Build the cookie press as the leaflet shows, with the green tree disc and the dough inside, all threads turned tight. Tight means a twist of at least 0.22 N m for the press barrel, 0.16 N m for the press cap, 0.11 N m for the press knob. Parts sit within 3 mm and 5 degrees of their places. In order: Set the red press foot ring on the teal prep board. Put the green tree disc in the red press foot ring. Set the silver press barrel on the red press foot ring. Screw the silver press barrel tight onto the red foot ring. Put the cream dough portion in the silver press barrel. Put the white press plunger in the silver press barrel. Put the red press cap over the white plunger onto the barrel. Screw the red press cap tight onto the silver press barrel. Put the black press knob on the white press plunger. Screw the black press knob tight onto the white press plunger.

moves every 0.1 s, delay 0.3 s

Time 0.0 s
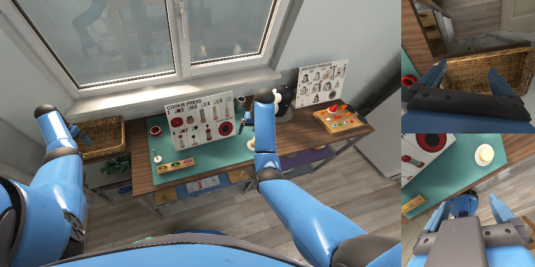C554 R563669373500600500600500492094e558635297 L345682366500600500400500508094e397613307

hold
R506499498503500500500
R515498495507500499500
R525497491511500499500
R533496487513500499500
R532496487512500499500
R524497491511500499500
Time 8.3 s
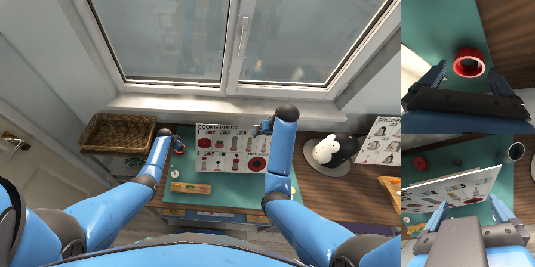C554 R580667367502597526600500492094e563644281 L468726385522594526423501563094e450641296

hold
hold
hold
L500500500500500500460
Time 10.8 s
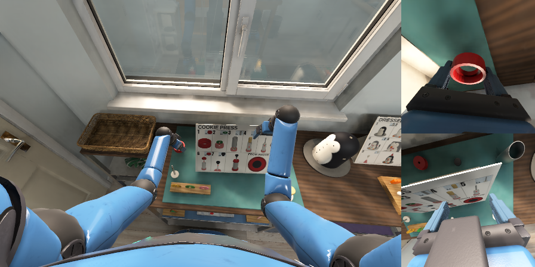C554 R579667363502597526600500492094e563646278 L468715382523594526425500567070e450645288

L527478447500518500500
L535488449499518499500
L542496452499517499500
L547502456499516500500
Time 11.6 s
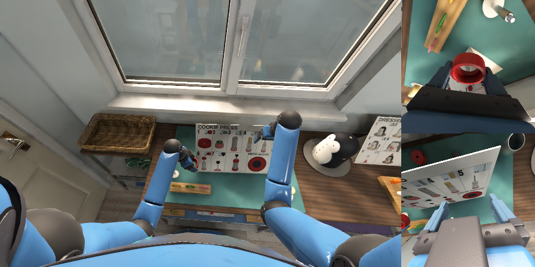C554 R579667359502597526600500492094e562647275 L495702342532594512467500594070e450653260

L556519475500513499500
L557521478500513500500
L557523480500512500500
L556524483500512499500
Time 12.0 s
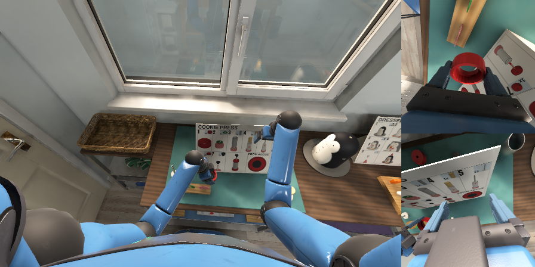C554 R579667359503597526600499492094e562647275 L520709329534594504487500599070e454653261

L553525485500513499500
L543524489500512499500
L530520493500510499500
L515511497500506500500
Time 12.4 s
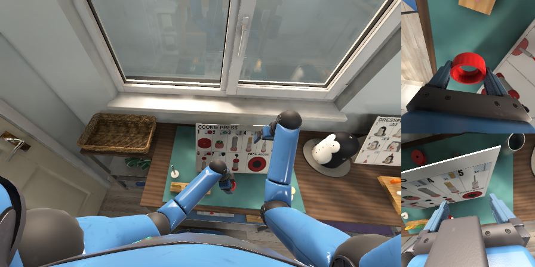C554 R579667359503597526600499492094e562647275 L544720321534594498506500600070e467650269

hold
hold
hold
hold
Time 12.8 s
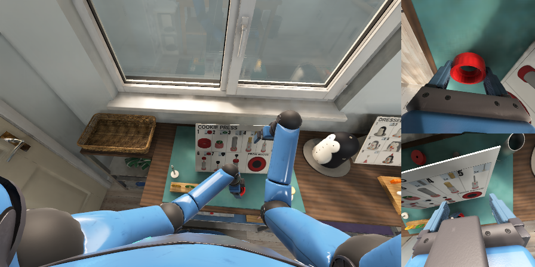C554 R579667359502597526600500492094e562647275 L552726319533594494516500599070e474647273

hold
L501504500500501500500
L501507500
L500506500
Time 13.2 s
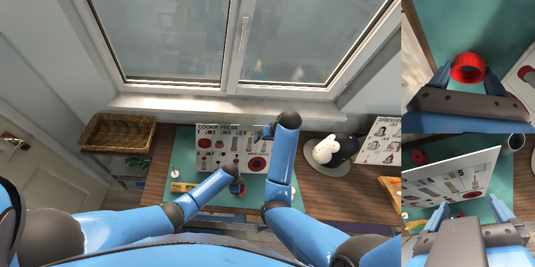C554 R579667359502597526600500492094e562647275 L552726319533594495516500599070e474647273

L499506500
hold
hold
hold
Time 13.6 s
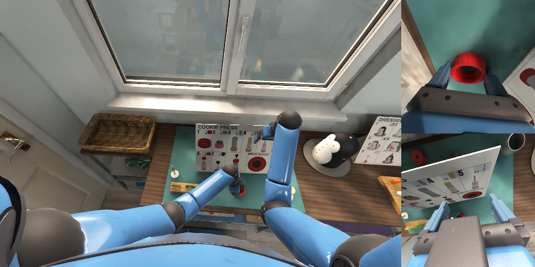C554 R579667359502597526600500492094e562647275 L552729319533594494517500599070e475646274

L500500499500500500516
hold
hold
L500500500
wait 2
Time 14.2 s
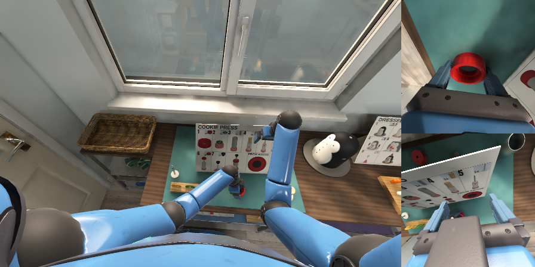C554 R579667359502597526600500492094e562647275 L552729319533594494516500599077e475646274

L500498500
L500487500
L498474500
L486466501500499503500
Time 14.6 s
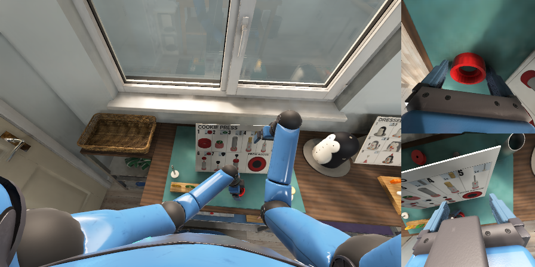C554 R579667359502597526600500492094e562647275 L552729319533594494516500599086e475646274

L471464502500499506500
L457470502501499508500
L446477503501498508500
L441483503500498508500
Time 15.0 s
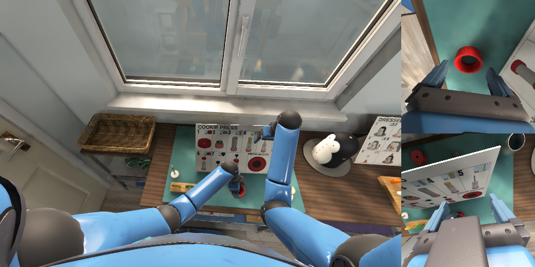C554 R579667359502597526600500492094e562647275 L546715320530595495516501599086e469649270

L439487504500498508500
L438492504501499508500
L438496504501499509500
L439501504501498509500
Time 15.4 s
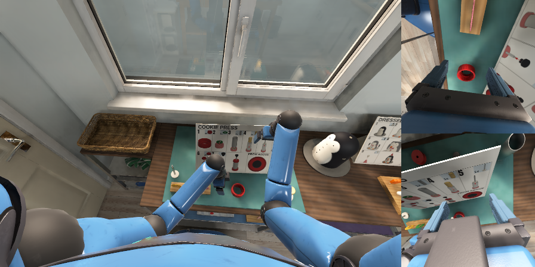C554 R579667359502597526600500492094e562647275 L521706321519598497512501599086e458652263

L442507503501498509500
L457516502501498508500
L474521501501499507500
L488514501
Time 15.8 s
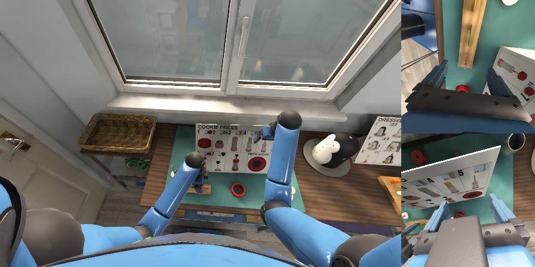C554 R579667359502597526600500492094e562647275 L494706323507600499510500599086e450654255

hold
hold
hold
L497500497500499501460
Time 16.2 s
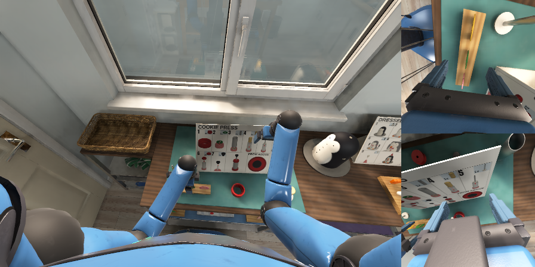C554 R579667359502597526600500492094e562647275 L487712324501600500509500600086e449654253

L495501496500498501460
L497507497500499500460
L499513499500500500460
L500514500500500500465
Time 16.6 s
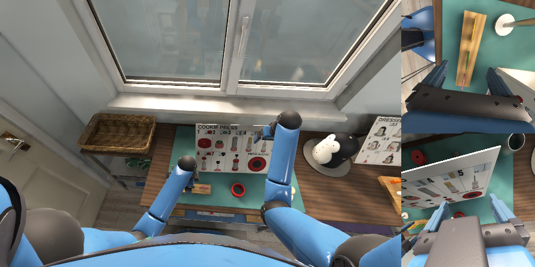C554 R579667359502597526600500492094e562647275 L486712323500600500508500600080e448654252

L501511500
L500506500
hold
hold
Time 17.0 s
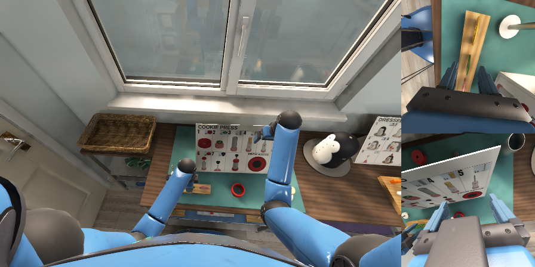C554 R579667359502597526600500492094e562647275 L486718322500600500508500600046e448654252

hold
hold
hold
L500500500500500500470
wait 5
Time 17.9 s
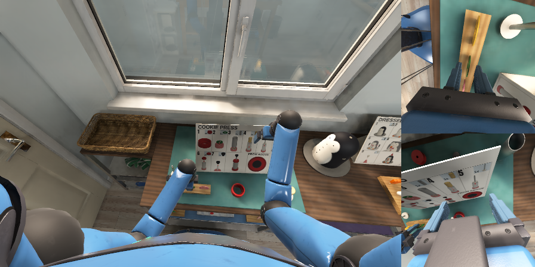C554 R579667359502597526600500492094e562647275 L486719322500600500508500600030e448654252

hold
hold
hold
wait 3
L500494500
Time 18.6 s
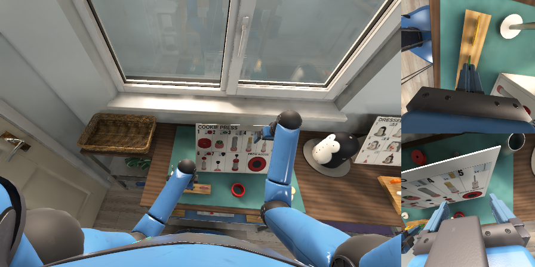C554 R579667359502597526600500492094e562647275 L486719322500600500508500600001e448654252

L500484500
L500483499
L500491499
hold
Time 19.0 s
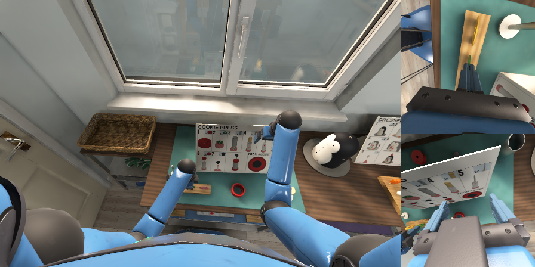C554 R579667359502597526600500492094e562647275 L486715323500600500508500600001e448654252

hold
L506488498497493495500
L513475496494484490500
L525471494491478486500
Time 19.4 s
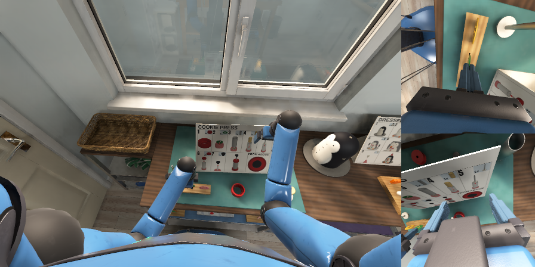C554 R579667359502597526600500492094e562647275 L486713322500600500508500600001e448654252

L537474492488475484500
L546481493485474484500
L552490495483474484500
L554499497482475485500
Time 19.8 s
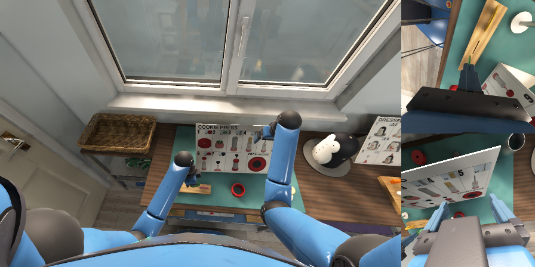C554 R579667359502597526600500492094e562647275 L497702320521597490478515596001e449654254

L556506500481477486500
L555513502480480488500
L554518503480481489500
L551523504479482489500
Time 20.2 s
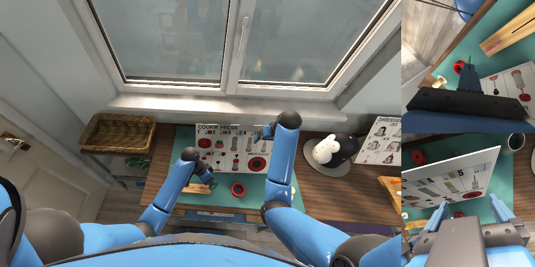C554 R579667359503597526600500492094e562647275 L520700318548585478451546574001e453653261

L546526504479484490500
L534524504482486492500
L521519503486489494500
L509511501492494496500
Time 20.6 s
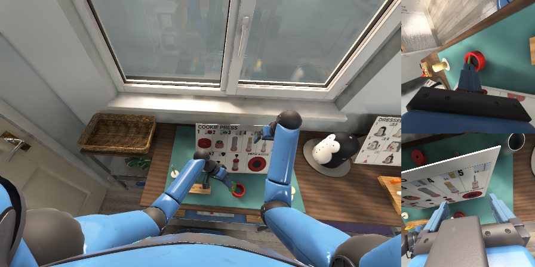C554 R579667359503597526600499492094e562647275 L543710320567567468445573540001e462649274

L502504500
hold
hold
L500507499
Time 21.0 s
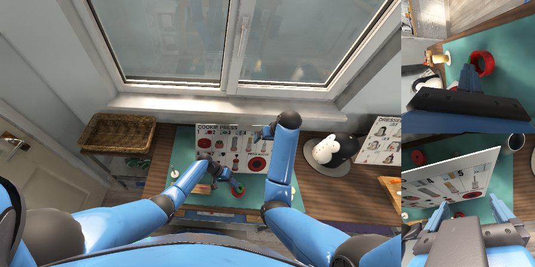C554 R579667359502597526600500492094e562647275 L549715320574559466447581524001e466647279

L500513498
L500513499
L500510500
L499506500501500501500
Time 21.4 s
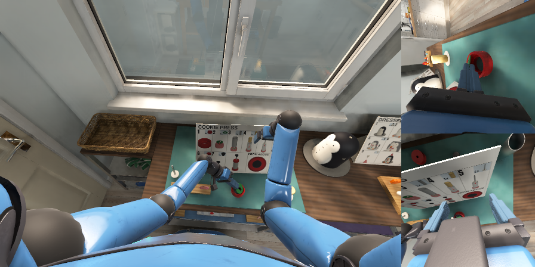C554 R579667359502597526600500492094e562647275 L549718320574559467447581524001e467646281

hold
hold
hold
L500499500500500500511
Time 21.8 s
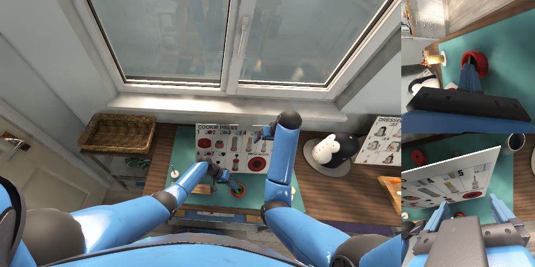C554 R579667359502597526600500492094e562647275 L548721320573559467446580525001e468645282

hold
L500500500
hold
hold
hold
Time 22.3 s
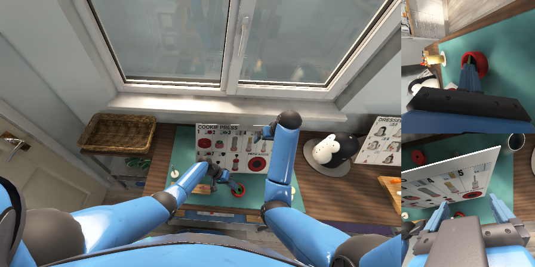C554 R579667359502597526600500492094e562647275 L548721320573560467446580525001e468646282

L498497501
L493492503
L489489504
L488490504
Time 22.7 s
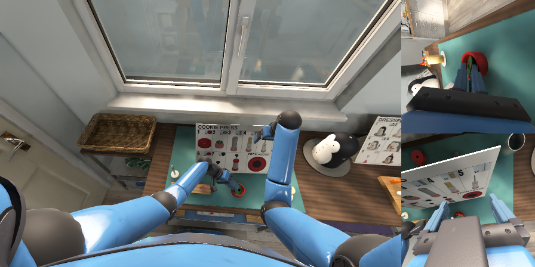C554 R579667359502597526600500492094e562647275 L548721320573560467446580525012e467646281

L489490505
L489490504
L492492503
L497496502
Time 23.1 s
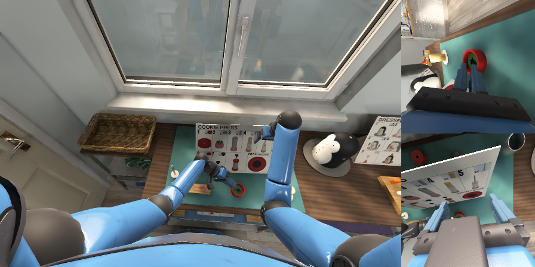C554 R579667359502597526600500492094e562647275 L543716322573560467446580525012e464647279

hold
hold
R515501495500500500486 L502496500493490501540
R532503491501501500500 L504491500486479503540
